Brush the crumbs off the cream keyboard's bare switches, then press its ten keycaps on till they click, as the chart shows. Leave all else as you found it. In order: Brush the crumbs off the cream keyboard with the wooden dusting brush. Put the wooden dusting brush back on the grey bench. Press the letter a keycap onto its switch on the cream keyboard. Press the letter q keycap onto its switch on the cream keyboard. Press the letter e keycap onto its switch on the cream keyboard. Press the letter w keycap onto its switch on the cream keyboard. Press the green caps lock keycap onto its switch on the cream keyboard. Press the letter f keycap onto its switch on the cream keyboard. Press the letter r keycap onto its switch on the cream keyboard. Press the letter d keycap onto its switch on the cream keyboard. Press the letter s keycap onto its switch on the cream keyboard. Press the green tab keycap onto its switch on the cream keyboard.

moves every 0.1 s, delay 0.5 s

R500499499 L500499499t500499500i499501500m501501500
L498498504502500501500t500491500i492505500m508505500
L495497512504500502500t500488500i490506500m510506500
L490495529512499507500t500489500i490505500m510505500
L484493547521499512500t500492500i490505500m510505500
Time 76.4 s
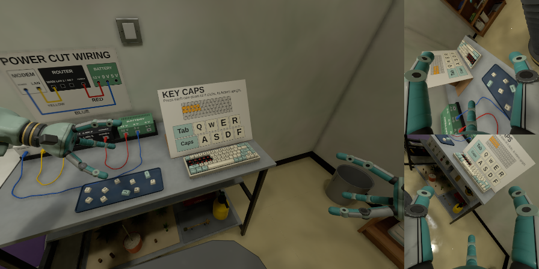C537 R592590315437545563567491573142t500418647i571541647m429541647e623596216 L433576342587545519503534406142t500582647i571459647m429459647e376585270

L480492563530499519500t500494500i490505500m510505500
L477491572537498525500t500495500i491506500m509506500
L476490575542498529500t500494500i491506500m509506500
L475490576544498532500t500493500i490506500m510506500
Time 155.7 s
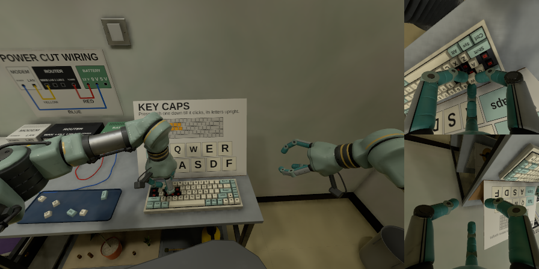C537 R570596344457571556416446504056t500464647i531518647m469518646e627595263 L468617338500600500400500497015t500516633i514492633m487493633e408558302

L500507499
L499506499
L499504499t500499499i498501498m503501498
Lt500499500i499500500m501500500
Lt500501500i501500500m499500500
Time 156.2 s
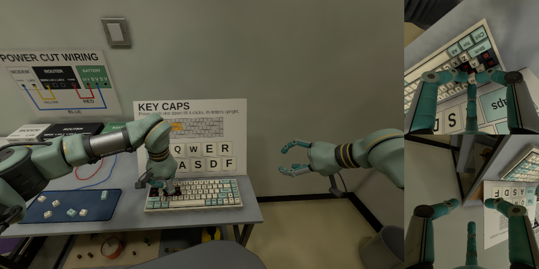C537 R570596344457571556416446504056t500464647i531518647m469518646e627595263 L469618338500600500400500497015t500516633i514492633m487493633e408559302

Lt500502500i502499500m498499500
Lt500503500
Lm498499500
Lt500501500
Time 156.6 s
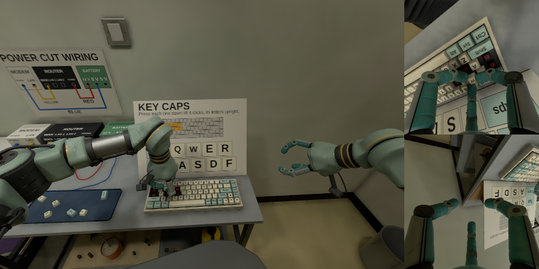C537 R570596344457571556416446504056t500464647i531518647m469518646e627595263 L469621338500600500400500497015t500516632i514492633m487493633e408560302

L500497498
L500495498t500495500i495502500m504502500
L499494498
L497494499t500495500i495503500m505502500
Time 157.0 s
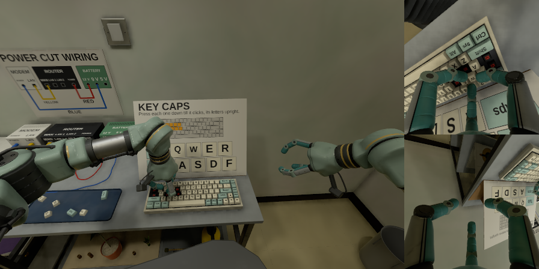C537 R570596344457571556416446504056t500464647i531518647m469518646e627595263 L469621338500600500400500497019t500518633i515492633m485492633e408560302

Lt500496500i495503499m505502500
L497498499t500496500i495503499m505503500
L499501499t500496500i495503500m505503500
L499504498t500495500i496502500m505503500
L500506498t500495500i496502500m504502499
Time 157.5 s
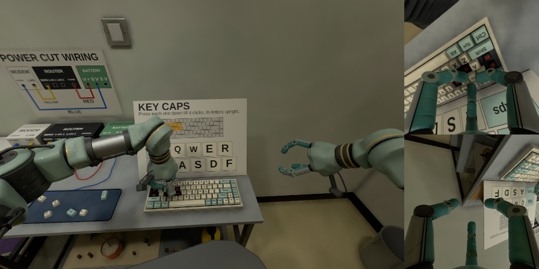C537 R570596344457571556416446504056t500464647i531518647m469518646e627595263 L469620338500600500400500497012t500514633i512493633m488493633e408560302

L500506498t500499499i498501498m502501498
Lt500498498i495502497m505503497
L499504499t500497498
L499503499
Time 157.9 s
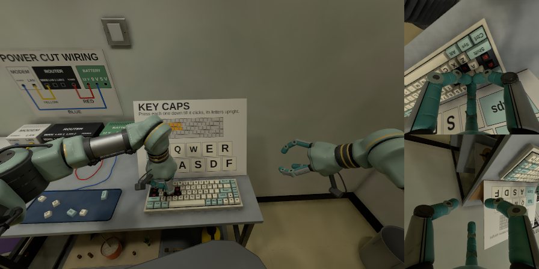C537 R570596344457571556416446504056t500464647i531518647m469518646e627595263 L468620338500600500400500497001t500509633i507496633m493496634e408560301

hold
hold
L494495499t500498499i496501498m504502498
L487487498501504500500t500504499i502498499m498498499
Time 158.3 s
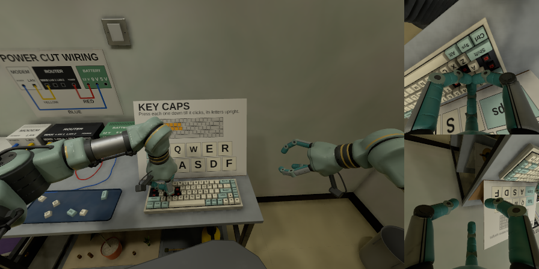C537 R570596344457571556416446504056t500464647i531518647m469518646e627595263 L468621338500600501400500497000t500508633i507497633m493497633e407561302

L468475497507516501500t500510499i509494499m491495499
L450465496515531502500t500511500i511493499m489494499
L434468495519547505500
L425477494518557509500
L422488495509563512500
L422495496500564513500
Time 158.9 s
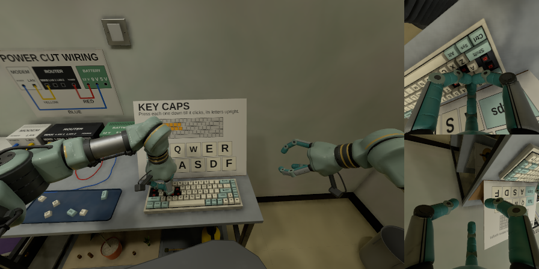C537 R570596344457571556416446504056t500464647i531518647m469518646e627595263 L467620338500600500400500497001t500509633i507496633m493496634e407560301

L425501497490561511500e470474469
L427506498484557507500
L435508499483546503500
L448510499486534501500
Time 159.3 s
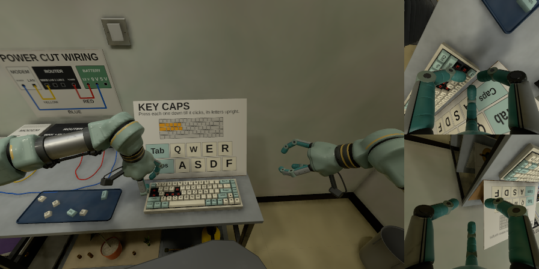C537 R571596344457571556416446504056t500464647i531518647m469518646e627595263 L447611338500598519410491543024t500520633i517490632m483490633e385550288

L465508499491521500500
hold
L491501499498505500500
hold
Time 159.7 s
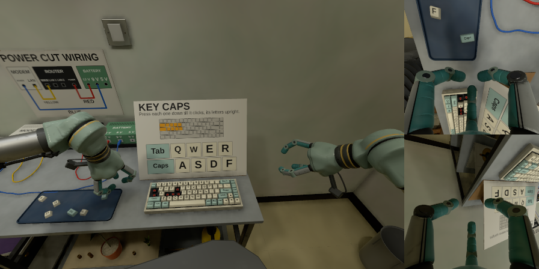C537 R571597344457571556416446504056t500464647i531518647m469518646e627595263 L424612338499599511455490589025t500520633i518489632m482490633e377543280

L499499499
hold
hold
L500503499
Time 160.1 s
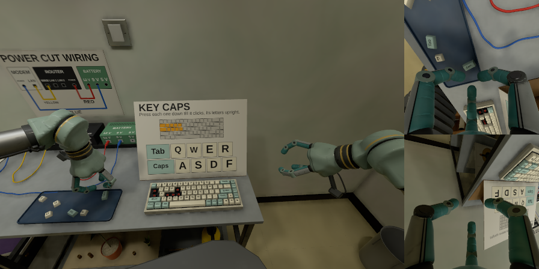C537 R571597344457571556416446504056t500464647i531518647m469518646e627595262 L414615338500600500478500597025t500520633i518489632m482490633e376543279

L500508499
L499517499
L499528499500499500500
L499532499
L499529499t500498500m501500500
L500520496t500498499i498501499m502501499
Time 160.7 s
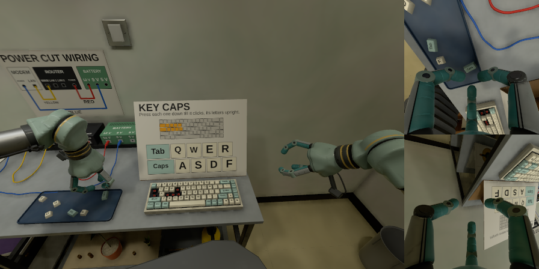C537 R571597344457571556416446504056t500464647i531518647m469518646e627595263 L413615338500600500479500598025t500520633i518489632m482490633e376543279

L501511491t500498499m503501499
L502505489m501501499
L502502491t500499499m501501499
L501501494i499501500
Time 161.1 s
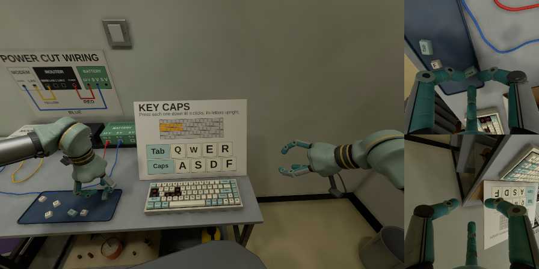C537 R571597344457571556416446504056t500464647i531518647m469518646e627595263 L413623338500600500478500598025t500520633i518489632m482490633e377549280

Lt500501501i500500501m500499501
Li500500501
Lt500500501
L499499499t500495500i496502500m504502500
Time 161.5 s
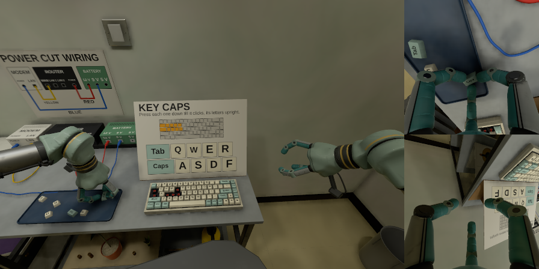C537 R571597344457571556416446504056t500464647i531518647m469518646e627595263 L413627336500600500478500598021t500518632i516490632m484491632e376551279

hold
Lt500495500i496503500m504503500
Lt500500498i498501498m502501498
Lt500499498i497501497m503502497
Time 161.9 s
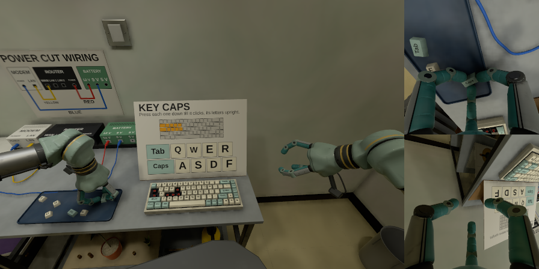C537 R571597344457571556416446504056t500464647i531518647m469518646e627595263 L414628335500600500478500597021t500518633i516490632m484490632e375551279

hold
Li497501498m503501498
L500499499t500499500
hold
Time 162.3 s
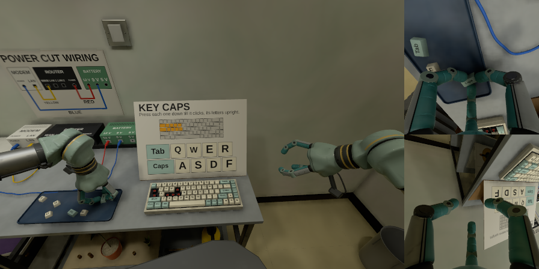C537 R571597344457571556416446504056t500464647i531518647m469518646e627595263 L413627335500600500478500597017t500515633i515492634m485491634e375551279

hold
L501491499
L504481499500503500500
L514466499500516500500
L526456498500533500500
L539459498500550500500
L548469497500560500500
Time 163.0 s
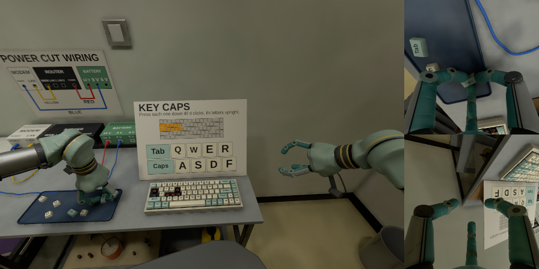C537 R571597344457571556416446504056t500464647i531518647m469518646e627595263 L414628335500600500478500597017t500515632i515492632m485492633e375551279

L553482497500566500500
L554491497500568499500
L555496497500569499500
L556499497500568499500
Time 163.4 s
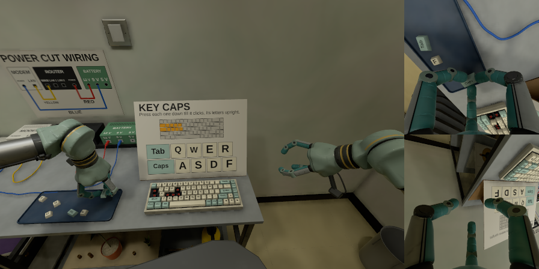C537 R571597344457571556416446504056t500464647i531518647m469518646e627595263 L420617335500600500503500600017t500515633i515492632m485492633e378543280

L559504496500566500500
L560509497500561500500
L551514497500547500500
L538516497500531499500
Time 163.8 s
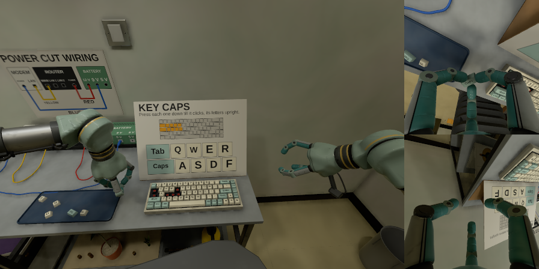C537 R571597344457571556416446504056t500464647i531518647m469518646e627595263 L434613334500600500560500580017t500515633i515492632m485492633e383539285

L521512497
hold
hold
hold
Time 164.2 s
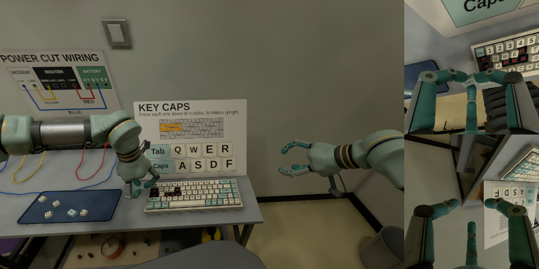C537 R571597344457571556416446504056t500464647i531518647m469518646e627595263 L454615333499600500599501517017t500515633i515492632m485492633e398537295

L500499499
hold
hold
L500502499
